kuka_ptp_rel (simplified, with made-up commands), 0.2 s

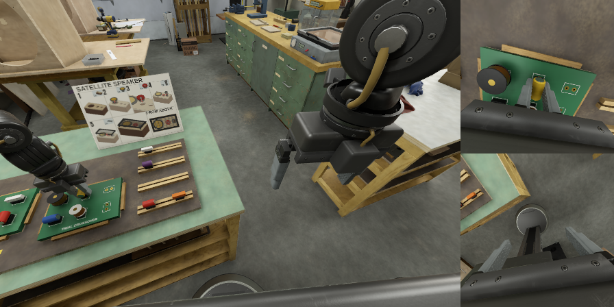R joints 139 29 -82 143 -66 49 -141, 275 -155 344, 0 0 -100, 0 -100 0, 110. L joints 106 63 -123 102 -70 3 -37, 459 482 53, 1 0 -100, 26 -97 0, 20. Torso joints 812. Base. Camera 126 -7 586, 66 -5 -75, -8 -100 0

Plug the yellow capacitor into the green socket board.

R: PTP_REL {A1 -0.16, A2 -0.32, A3 -0.28, A4 -0.50, A5 -0.30, A6 -0.15, A7 -0.51}
L: PTP_REL {A1 -1.42, A2 -0.45, A3 -0.12, A4 -1.19, A5 1.23, A6 -0.23, A7 -0.63}
L: GRIP(0.0)
SET_base({forward 0.0, left 0.0, turn_left 0.05})
